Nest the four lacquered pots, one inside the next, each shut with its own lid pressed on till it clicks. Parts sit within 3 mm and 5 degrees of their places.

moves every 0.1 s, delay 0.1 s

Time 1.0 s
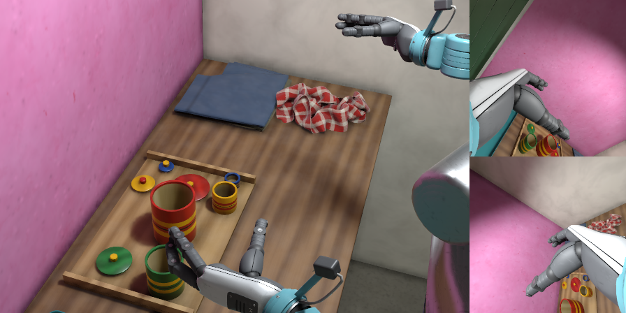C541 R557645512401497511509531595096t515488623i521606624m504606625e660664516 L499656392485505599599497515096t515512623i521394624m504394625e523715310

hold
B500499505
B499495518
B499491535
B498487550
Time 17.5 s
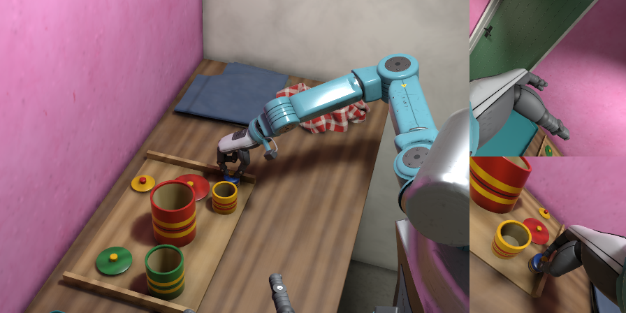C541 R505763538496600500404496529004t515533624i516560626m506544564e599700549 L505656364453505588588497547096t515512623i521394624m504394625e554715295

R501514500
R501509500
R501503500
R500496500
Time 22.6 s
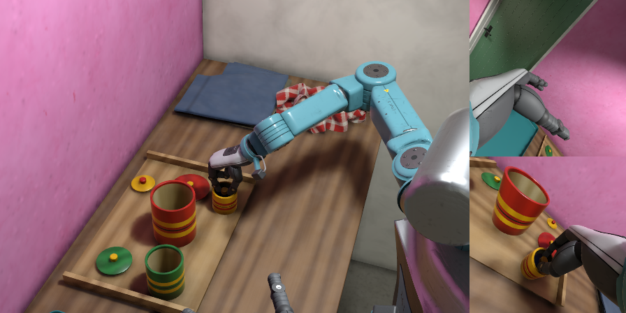C541 R500759519498600501408498539007t515531624i516562626m506544564e587704548 L504656364453505588588497547096t515512623i521394624m504394625e554715295

Ri500501500
Ri500502500m500500502
hold
Rm500500501
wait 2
R500497500t500505500i500495500m500499508
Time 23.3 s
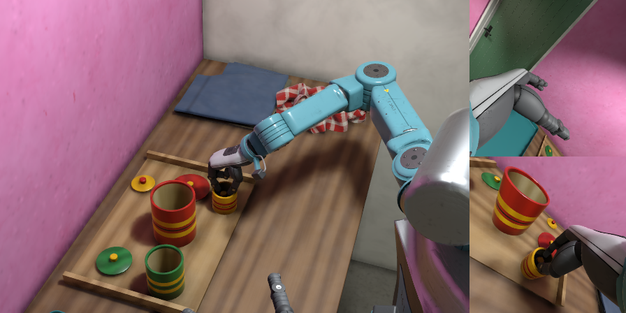C541 R500759519498600501408498539008t515531624i516563626m507544566e587704548 L504656364453505588588497547096t515512623i521394624m504394625e554715295

R500494499
R499495498i500494500
Rt500504500i501494500
R499500498t500504500i501494500
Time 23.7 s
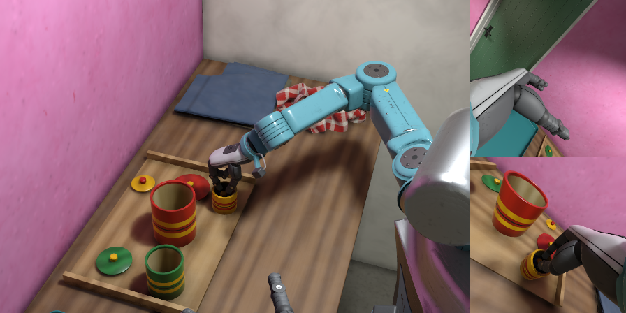C541 R500757519498600501408497539000t515535624i516557626m507543574e586704548 L504656364453505588588497547096t515512623i521394624m504394625e554715295

Rt500504500i501494499
Rt500504500
Rt500504500
Rt500501500i500499500
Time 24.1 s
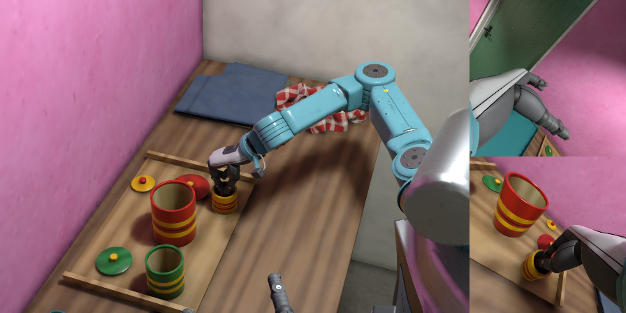C541 R500757519498600501408498539000t515539625i517552625m507543574e586704548 L504656364453505588588497547096t515512623i521394624m504394625e554715295

Rt500504499i500495499m500500499
Ri501494498m500500497
Rt500505498
Rm500500497
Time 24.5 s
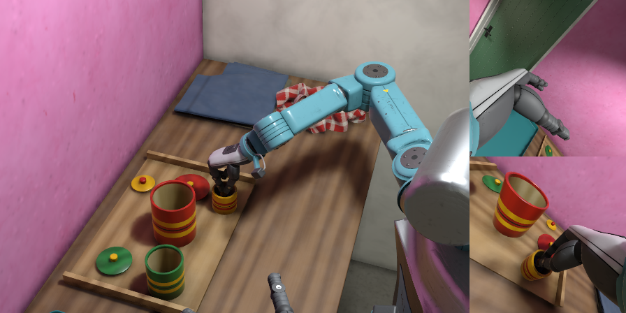C541 R500757519498600501408498539000t515540625i517551625m507543572e586704548 L504656364453505588588497547096t515512623i521394624m504394625e554715295

R500502500m500500498
R500504500m500501498
Rt501504499
Ri501496499
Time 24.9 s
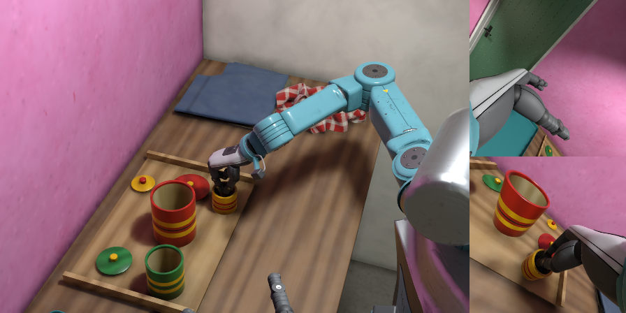C541 R500758519498600501408498539000t515540624i517551625m507544569e586705548 L504656364453505588588497547096t515512623i521394624m504394625e554715295

Rm500500499
hold
Rt500503499
R500501500
hold
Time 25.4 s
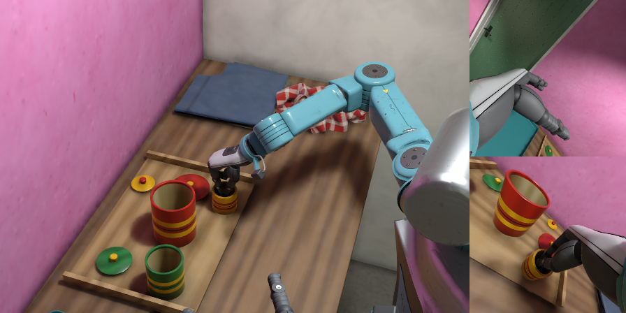C541 R500758519498600501408498539000t515540624i517551626m507544568e586705548 L504656364453505588588497547096t515512623i521394624m504394625e554715295

R500501500
Ri500497499
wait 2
R500501500
hold
R500501500
Rt500506498i501494498
hold
Rt501507498i501493498
hold
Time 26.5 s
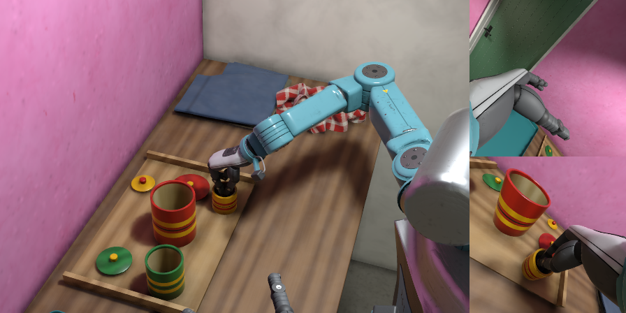C541 R500759519498600501408497539000t515540624i517551626m507544568e586705548 L504656364453505588588497547096t515512623i521394624m504394625e554715295

R500502500m500500499
Ri501493498
Rt501508498
hold
hold
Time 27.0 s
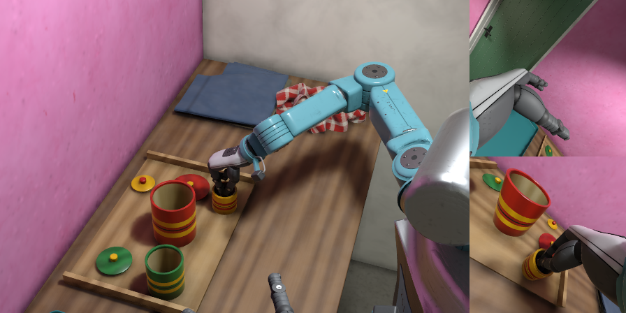C541 R500759519498600501408497539000t515540624i517550625m507544567e586705548 L504656364453505588588497547096t515512623i521394624m504394625e554715295

R501502501
R501502502
R502502503
R502501503
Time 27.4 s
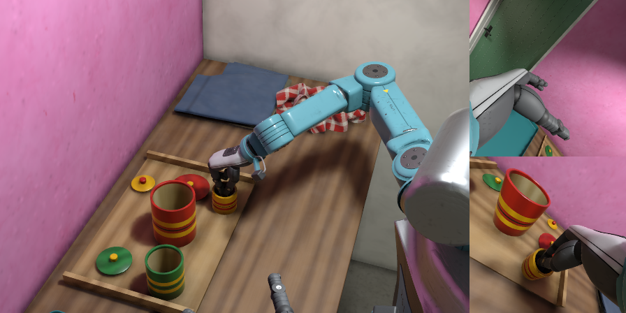C541 R500759519497600501408497538000t515541625i517551625m507544567e586705548 L504656364453505588588497547096t515512623i521394624m504394625e554715295

R502500502
R501499501
R500496501
R500493500t501508497i501492497
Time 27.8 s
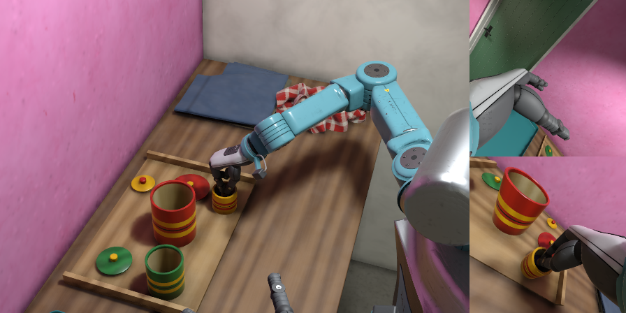C541 R501758520498600501408498538000t515541625i517551625m507544567e587704548 L504656364453505588588497547096t515512623i521394624m504394625e554715295

Rt501509497i501491497m500500499
R500498500t501510496i501490496m500500498
Rt501511496i502489496m500500497
Ri502489496m500501498
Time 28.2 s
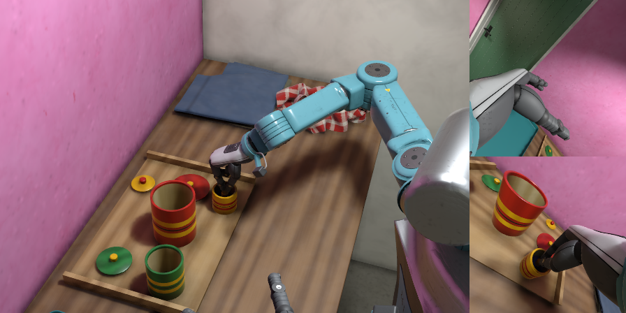C541 R501757519498600501408498539000t514541624i517551625m507544566e587704548 L504656364453505588588497547096t515512623i521394624m504394625e554715295

Rm500501498
Rt502505498i501495498m500500502
Rt501496499i499506500m500500506
Rt500489500i498514501
Rt500489500i498514500m500500506
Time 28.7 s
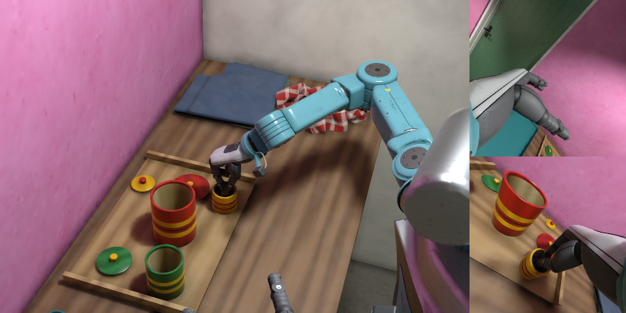C541 R501757520498600501408498539000t515539624i517553625m507544568e587704548 L504656364453505588588497547096t515512623i521394624m504394625e554715295

Rt500492501i499508500m500499504
Rm500499504
hold
Rt500501500
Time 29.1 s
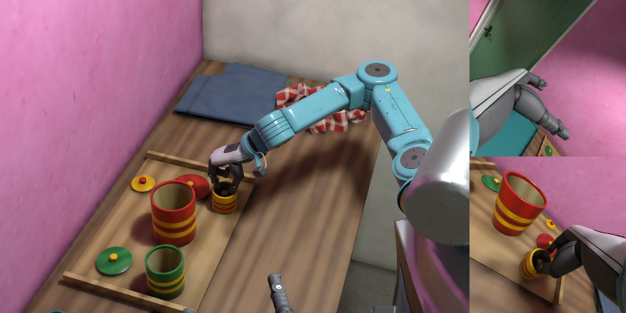C541 R501757520498600501408498539009t515529624i515564625m507544574e587704548 L504656364453505588588497547096t515512623i521394624m504394625e554715295

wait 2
R500493500
R499487501500501501500
R493485504497504503500
R485487508494507506500
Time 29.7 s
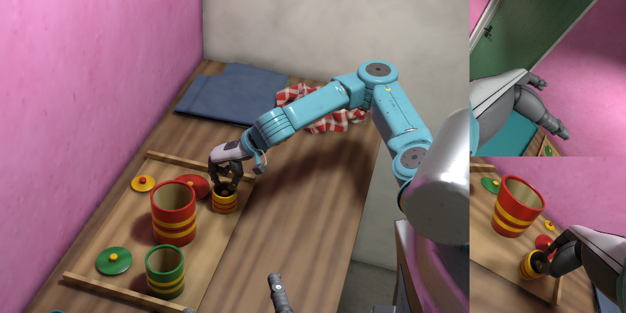C541 R500753520497600501408497540008t515530624i515564625m507543574e587703548 L504656364453505588588497547096t515512623i521394624m504394625e554715295

R474490514492509508500
R466494518491511509500
R459499520490512508500
R456502522491513508500
